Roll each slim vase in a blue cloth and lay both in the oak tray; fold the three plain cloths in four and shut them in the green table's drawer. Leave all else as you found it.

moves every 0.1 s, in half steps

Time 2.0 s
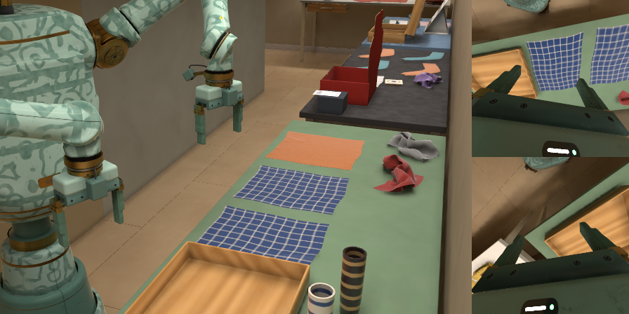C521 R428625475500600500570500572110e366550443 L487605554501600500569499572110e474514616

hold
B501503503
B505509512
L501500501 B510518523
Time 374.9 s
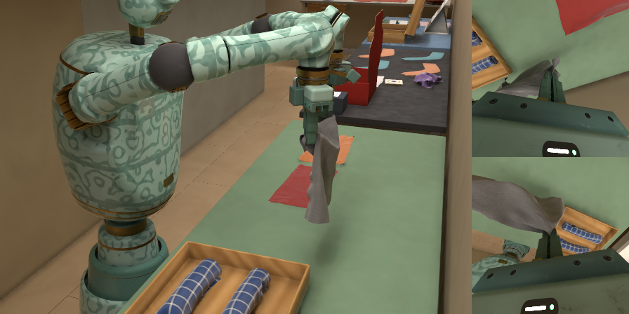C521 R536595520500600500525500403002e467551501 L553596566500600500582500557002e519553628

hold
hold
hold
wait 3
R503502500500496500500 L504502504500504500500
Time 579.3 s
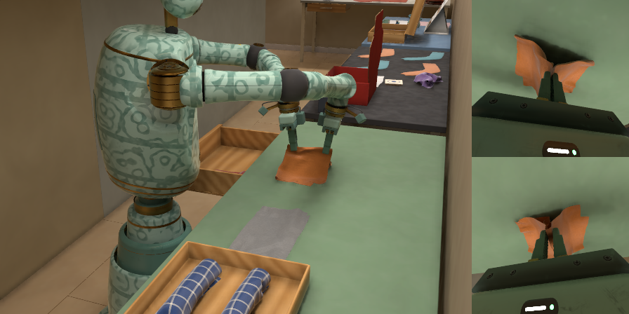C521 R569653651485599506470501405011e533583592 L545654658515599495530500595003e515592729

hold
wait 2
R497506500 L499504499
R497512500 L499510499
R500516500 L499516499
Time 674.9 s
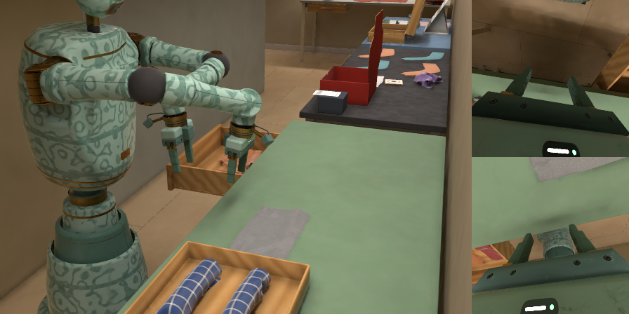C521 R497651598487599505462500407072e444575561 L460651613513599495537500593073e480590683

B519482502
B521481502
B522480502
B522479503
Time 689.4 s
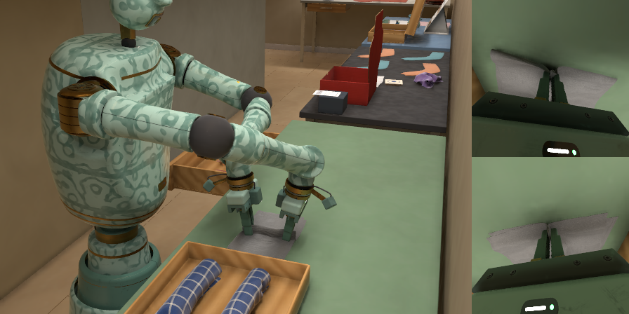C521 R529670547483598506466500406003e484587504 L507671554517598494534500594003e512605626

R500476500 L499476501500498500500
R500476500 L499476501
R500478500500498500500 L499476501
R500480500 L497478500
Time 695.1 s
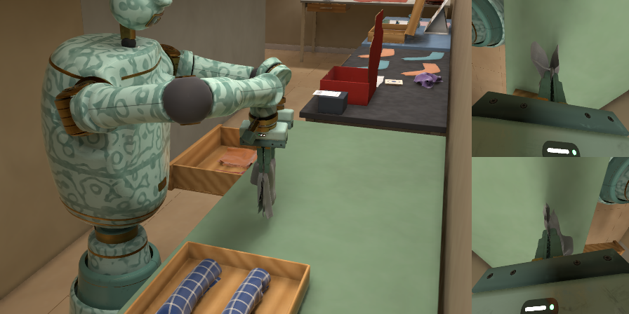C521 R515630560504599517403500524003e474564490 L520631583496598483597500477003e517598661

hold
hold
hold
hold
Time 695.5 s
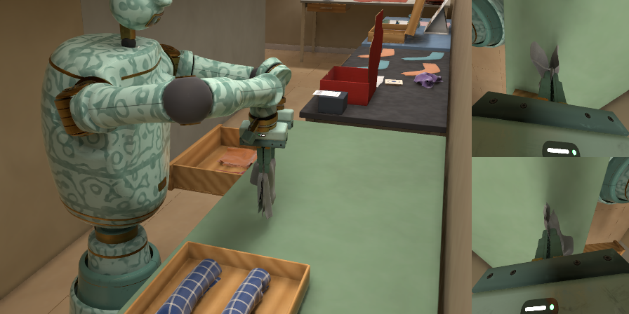C521 R514630560504599517403500524003e474564490 L520631583496598483597500477003e517598661

L499498501500502500500 B498501500
B493505499
B486511498
B479516497
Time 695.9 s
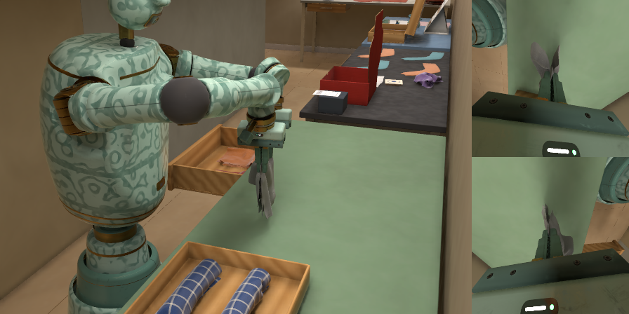C521 R512630562504598517403500524003e472564493 L518631586496599483597500476003e515598664

B472521496
B467525495
B462529494
B459532494
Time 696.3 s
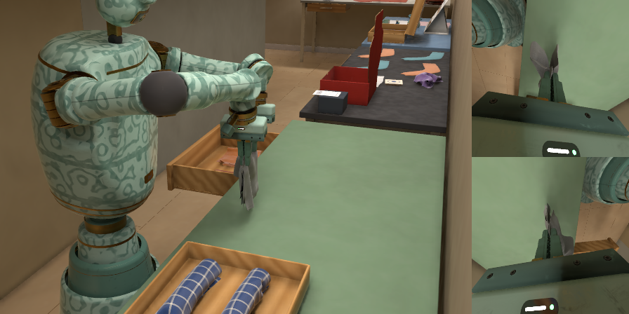C521 R501630574504599517403500525003e459564505 L507631598496598483597500474003e506598675

B455534494
B454535494
B454535494
B456533494
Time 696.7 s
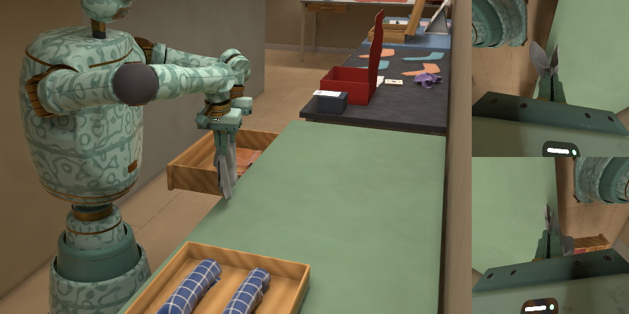C521 R487630590505599517404500527003e443564524 L494631613495598483596500473003e492598693

B459531494
L500500497 B462529494
B467525495
B473520497
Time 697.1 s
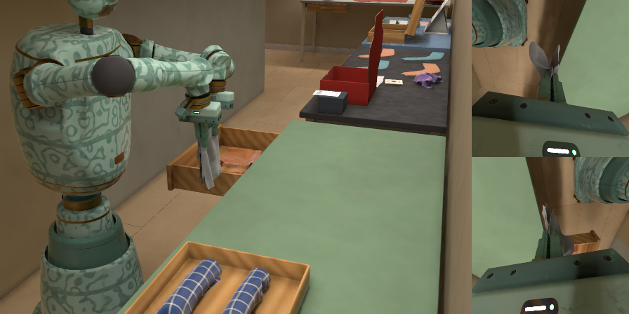C521 R473630605505599516404500528003e428564539 L480631628495598483596500471003e480598707

B480515498
B487510498
hold
B499505499
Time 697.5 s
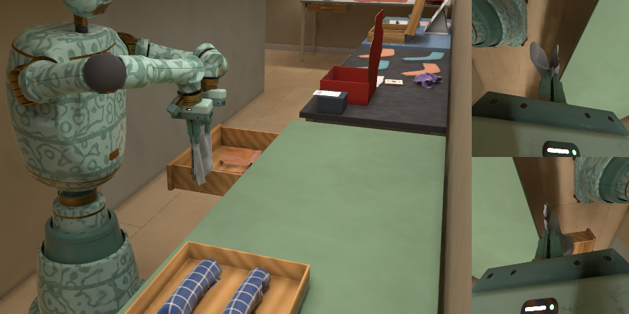C521 R467629613505599516404500529003e423564545 L474631636495598483596500470003e476598713

B499511499
B498519499
B498527499
L499498504 B497535498
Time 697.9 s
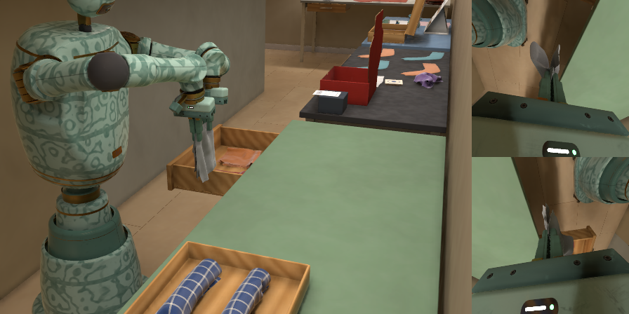C521 R469629619505599516404500529003e425564552 L476631642495598483595500470003e478598720

B497542497
B496548497
B496553497
B496556496
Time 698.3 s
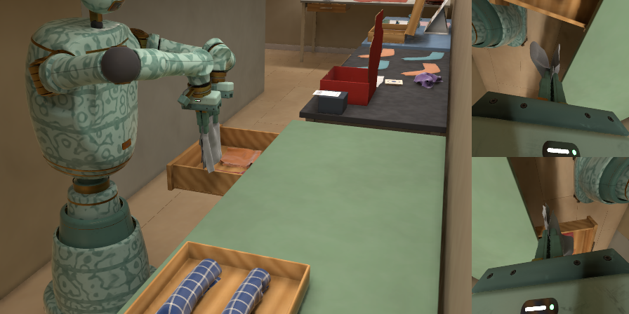C521 R473630638505599516405500530003e428564571 L480631661495598484595500469003e483598738

B496558496
B495559496
B495559496
B495557497
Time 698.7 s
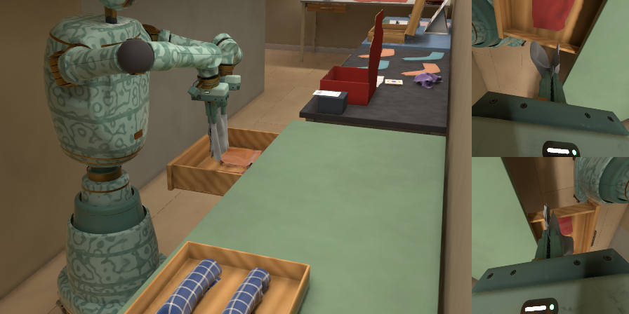C521 R479630661505599516405500531003e433564595 L486631684494598483595500468003e490598762

B496554497
B496551497
B497547497
R499498501 B497540497
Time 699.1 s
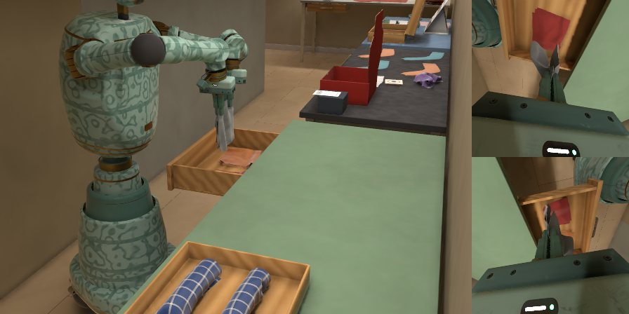C521 R484630682505599516405500532003e437564616 L492631705494598483595500467003e496598782

B497533498
B498526498
B499517499
B499509500
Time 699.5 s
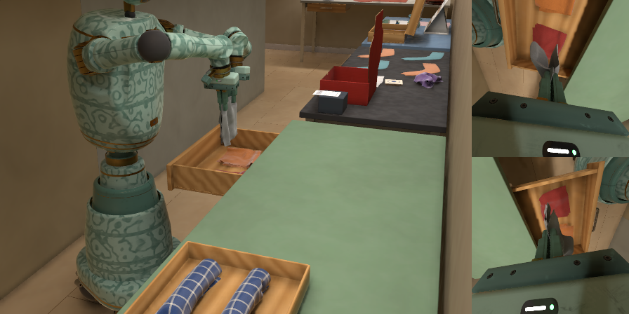C521 R486629693506599516405500533003e440564627 L494631716494598483594500467003e499598793

hold
hold
hold
hold
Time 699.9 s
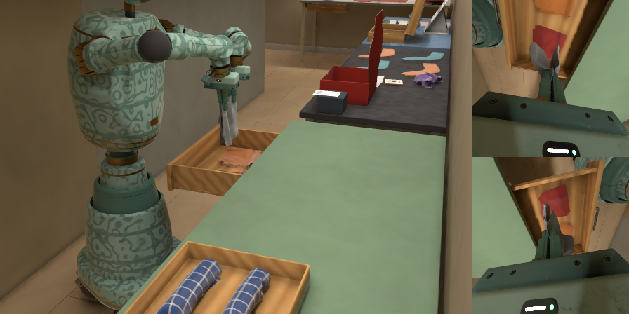C521 R486630693506599516405500533003e440564628 L494631716494598484594500467003e499598793

hold
hold
hold
hold
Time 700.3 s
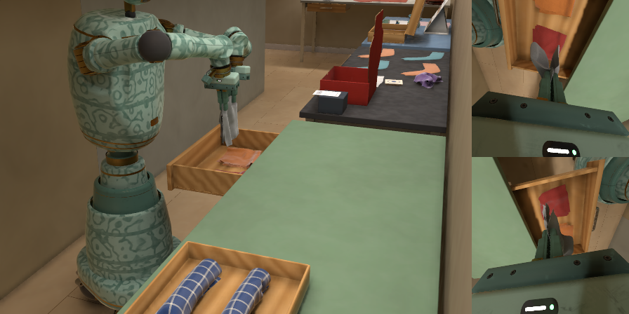C521 R486630693506599516405500533003e440564628 L494631716494598484594500467003e499598793

hold
hold
hold
hold
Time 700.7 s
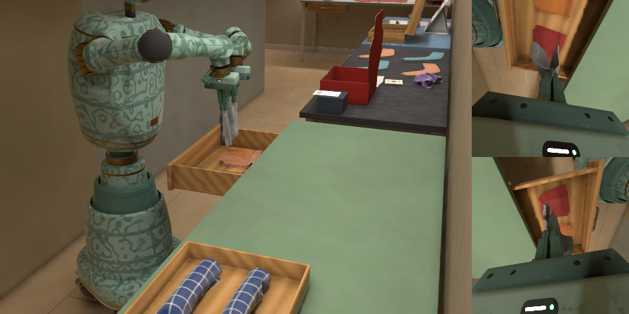C521 R486630693506599516405500533003e440564628 L494631716494598484594500467003e499598793

hold
R484512510 L486512509
R469526517 L469526517
R456538524 L456538524
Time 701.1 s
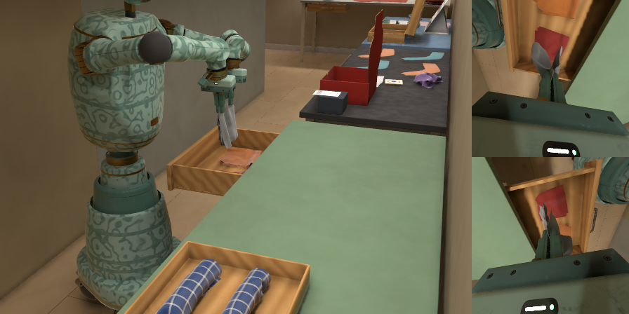C521 R482633695506599516405500533003e440565627 L490635718495598483594500467003e498600795

R451544527501500501500 L452544528
R448548530 L451548527500500503500
R449548528501500501500 L451550527
R452548526501502501500 L453548524e483542520
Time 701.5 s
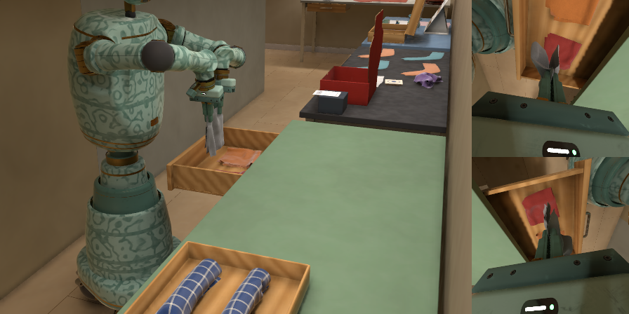C521 R472644701505599516406499533003e441571628 L480645724494598483594501467003e496607801

R459546521503502503500 L460546520501500501500e482540516
R468544516501500504500 L469544514501500504500e483536511
R476542510503500506500 L476542510503502506500e484532510
R479540507503500508500 L480540509503502508500
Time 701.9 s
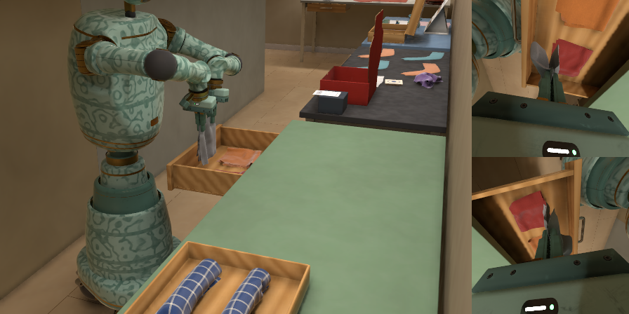C521 R465654704502598518406495533003e443577629 L474655727490598485594504466003e492615804

R480538506503500508500 L480538506504500510500
R479534507503500508500 L479534507503500508500
R476530507503500508500 L475530509503500508500
R473528510504500510500 L473526510503500508500
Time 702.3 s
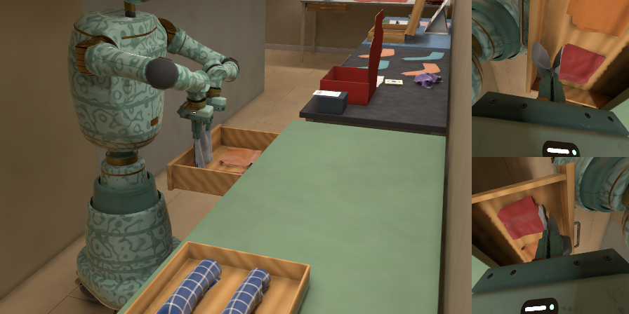C521 R461661706495598520406488533003e443584629 L469663728483598488594512467003e489620805

R472524511504500510500 L473524510503500508500
R475520509503500508500 L477520509503500508500
R479516507e503508503 L482516507503500506500
R487508504500500503500 L487508504501500504500
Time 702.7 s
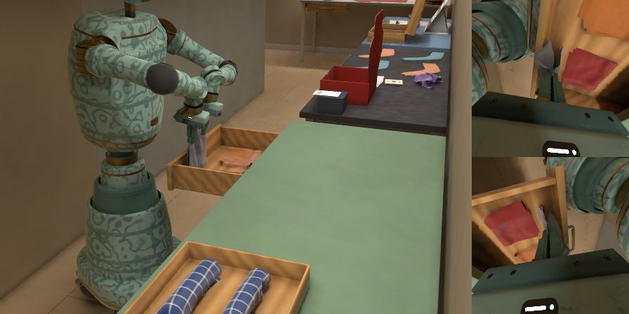C521 R456666707490597522407483533003e444588630 L464667730479597489593517467003e487623806

hold
hold
hold
R500500500 L500500500
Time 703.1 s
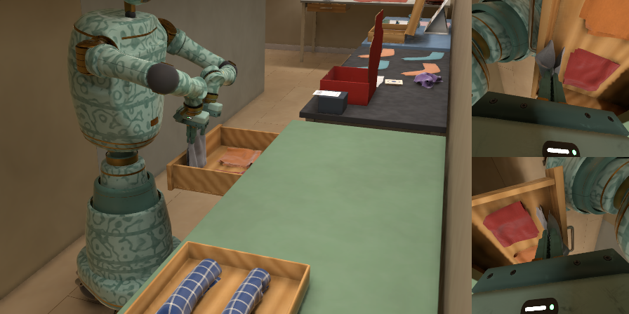C521 R456666707490597522407483533003e444588630 L464667730478597489593518467003e487623806

hold
hold
hold
hold
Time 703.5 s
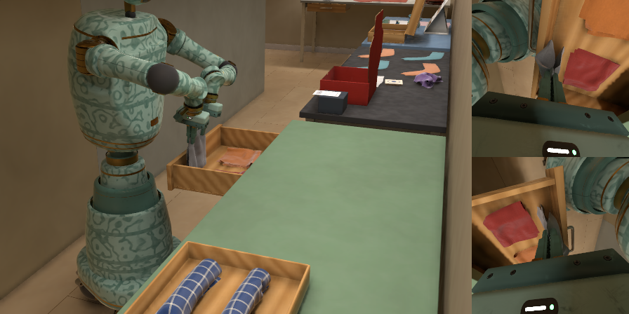C521 R456666707490597522407483533003e444588630 L464667730478597489593518467003e487623806

R503506500501500501500 L503506500
R506512497 L506512500
R508518497 L507518499501500501500
R510520496501500501500 L510518496
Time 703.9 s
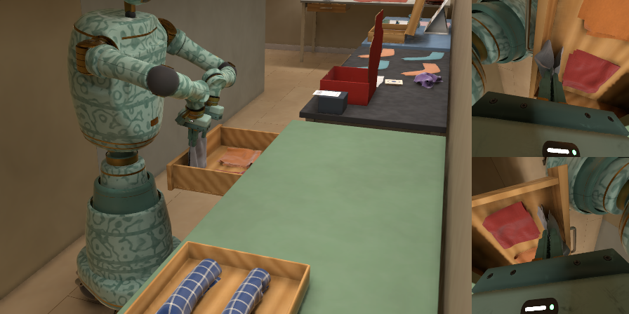C521 R457669707489597522407482533003e444589630 L465670730477597490593519467003e486625806

R510518496 L510516496
R513514496 L513514496500500503500
R514510494 L514512494
R516510493500502503500 L516510493
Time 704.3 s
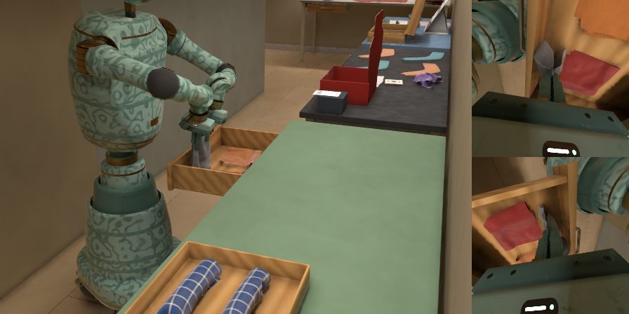C521 R460672706488597523407481532003e444591630 L468673729476596490592520467003e485626805

R518510493 L518508493500500500500e496508493
R520508494 L520508491
R520508494 L520510491
R520510491 L521510493
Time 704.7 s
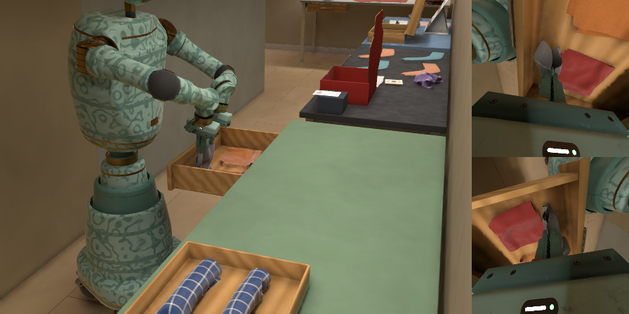C521 R465674705487596523408479533003e444593631 L473675727475596490592520467003e485627804

R521514490 L521512493
R523516491 L521516493
R523518491 L523518491
R523520491 L523518491
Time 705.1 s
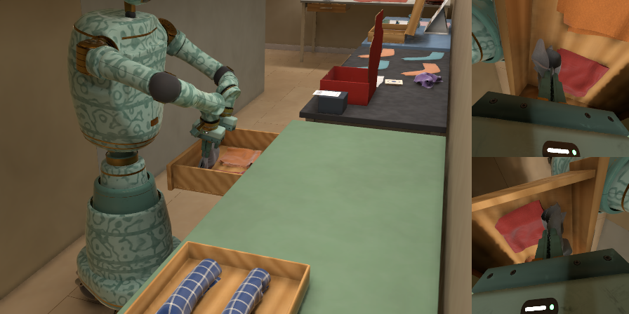C521 R470678703487596523408479533003e444595632 L478679725475596490592520467003e485628802

R521520493 L523518491
R520516494 L521518493
R517514494 L516514493500500500500
R514510494 L511510494
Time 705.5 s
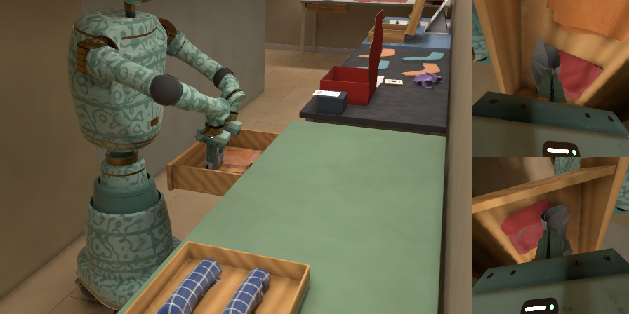C521 R474681701487596523408479533003e445597634 L482682724475596491592521467003e484630800

R507506496 L508504497
L503500500
hold
R499498501
hold
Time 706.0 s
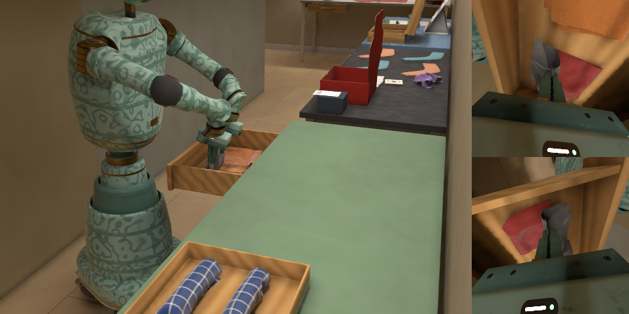C521 R475682701487596523408479533003e445598634 L483683724475596490592520467003e484630800

hold
hold
R499498501
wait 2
R506504497 L506506497
R513510496 L514512494
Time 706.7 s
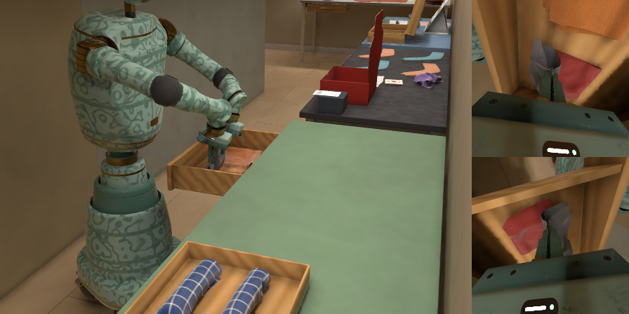C521 R475682701487596523408479533003e445598634 L484684723475596490592521467003e484630799

R518516493499500499500 L518516493499500499500
R521518493499498496500 L520516491499500496500
R523520491499500496500 L520518491499500496500
R524520490499500496500 L523520491499500496500
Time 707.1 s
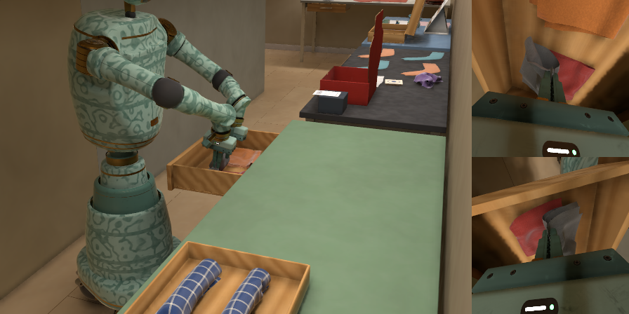C521 R480687699489597523407482533003e446600636 L488688722477597490593518467003e483631797

R523520491499500496500 L523520491497500494500
R520518491497500494500 L521518493
R517516494497500494500 L518516493497500494500
R517516494497500494500 L517514491499500493500
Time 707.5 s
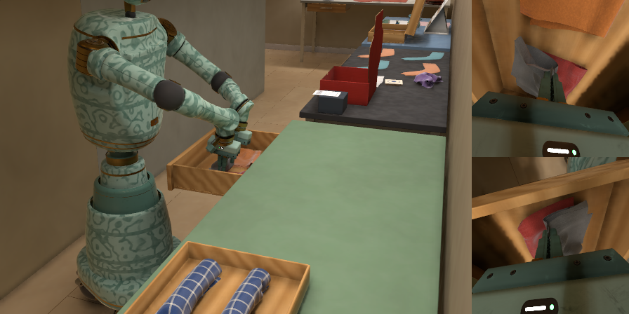C521 R485691698492597521407485533003e447602638 L493692720481597488593514467003e482632795

R517516494497500494500 L517514491499500493500
R516514493499500493500 L517516494497500494500
R516514493499500493500 L516514496497500494500
R514512494499500493500 L513512496499500493500
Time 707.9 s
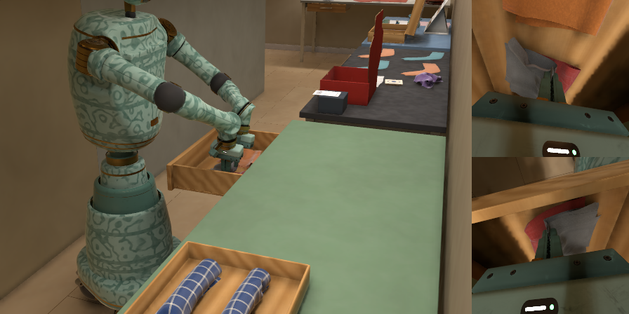C521 R488694696496598520406490533003e447604639 L496695719485598487594510467003e481633793

R511510497497500494500 L510510496497500494500
R508508497 L508508497497500494500
R504504499 L504504499
R501500499500500497500 L501500499
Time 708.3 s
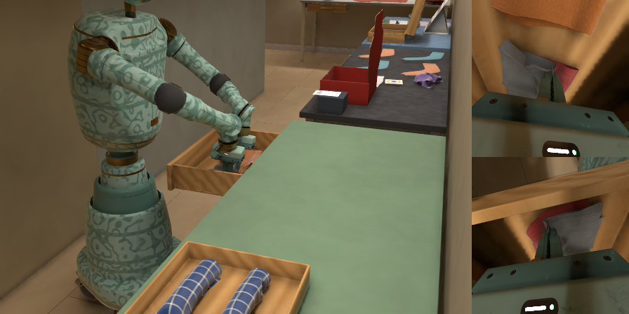C521 R490695696499598519406492533003e447605640 L498697718488598486594507467003e481634793

R500498500
hold
hold
R500498500499500501510 L500498500500500500510
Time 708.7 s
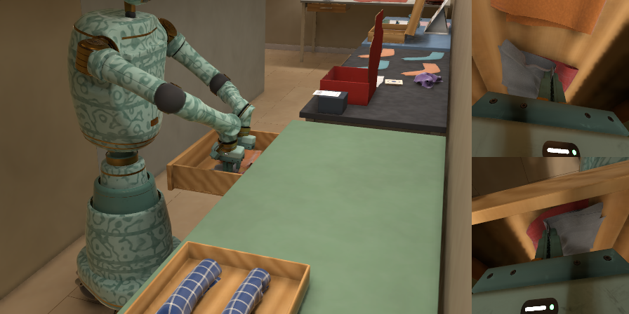C521 R490695696499598519406493533003e447605640 L498697718488598486594507467004e481634793

R500498500499500501514 L500498500501500499515
R501498499499500499500 L501498499
R503498500497500497504 L501498499500500497503
R507496499496500493500 L506498497499500493500
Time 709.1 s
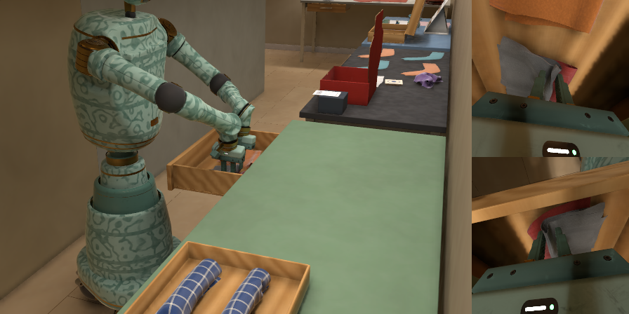C521 R491695695500599517406495533021e447605640 L499696718490599486594505467021e481634793

R510494499494500489500e504486501 L511496497497500489500
R514492494493500482500e503482497 L516492496493500482500
R518490493491500477503 L517488494491500477503
R513484496494500483500 L513484496493498482500
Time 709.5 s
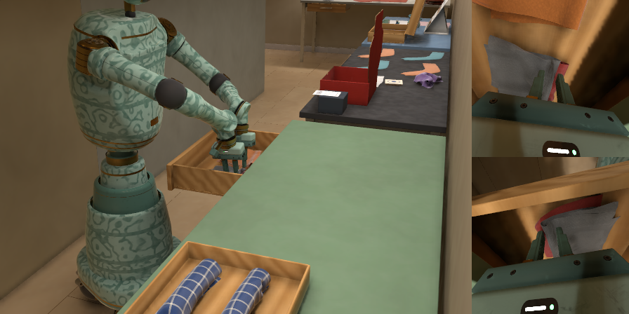C521 R494694694512599512406508533024e448602640 L502695717501598483594493467024e480634795

R506478497497500492505 L507480499497498489505
R501466499 L500468500500500497500
R499456501500500503504 L497456500501500504504
R496456501503500506500 L496454501e513488499
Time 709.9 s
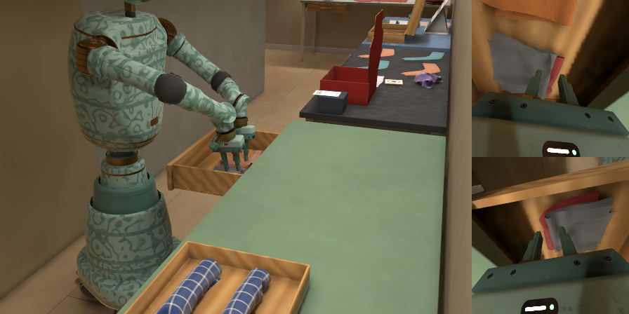C521 R494686694515598511406510533033e448597638 L502687717504598482594490468033e482632796

R496462501 L497462503501500504500
R497476500 L499478501
hold
hold
hold
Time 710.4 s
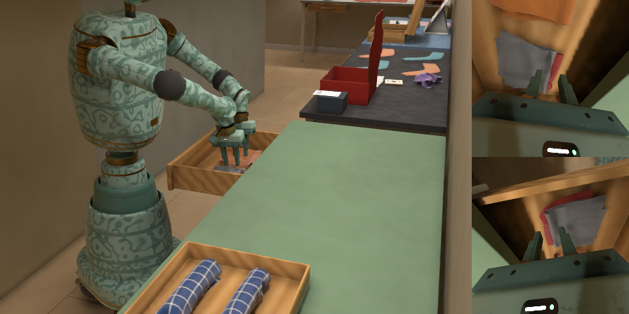C521 R494682694514598512406509533033e447594636 L502683717503598482594491467033e483631796

R499496501 L497494500
R500484500e492500500 L497482500e501478499
R501468501e483496500 L500468500e500456500
R499454501e479488501 L500454500e499444499
